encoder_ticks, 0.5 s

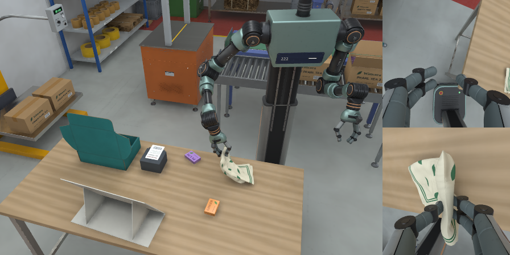R joints -19 42 97 61 -70 103, 346 -374 127, 9 33 -94, -24 -91 -34, 0, tips 0 -10 145, 12 7 147, -12 6 147. L joints -10 -6 132 3 -100 89, 420 191 290, 38 -13 -91, -3 -99 13, 31, tips 0 25 145, 12 -23 147, -12 -23 147. Torso joints 930. Base. Camera 1593 -466 1297, -78 -5 -62, -3 100 -4
1835,2530,3148,2738,1246,3226,0,0,-10,145,12,7,147,-12,6,147,1939,1977,3551,2077,910,3058,31,0,25,145,12,-23,147,-12,-23,147,930,0,0,2048

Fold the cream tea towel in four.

1873,2500,2964,2751,1299,3072,0,0,2,140,12,-4,142,-12,-3,142,1939,1978,3551,2077,910,3058,31,0,25,146,12,-23,147,-12,-24,146,931,0,0,2048
